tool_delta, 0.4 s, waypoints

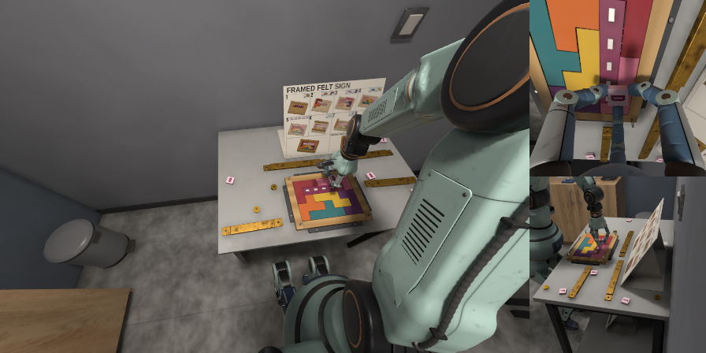R 269 585 359, 1 100 1, 29 -1 96, 29, tips 0 -23 146, 21 12 146, -18 11 145. Base. Camera 656, 0 85 53, 100 0 0

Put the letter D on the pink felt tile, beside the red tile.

R523471519501501511485t500507497i493493497m504497498 B500500500
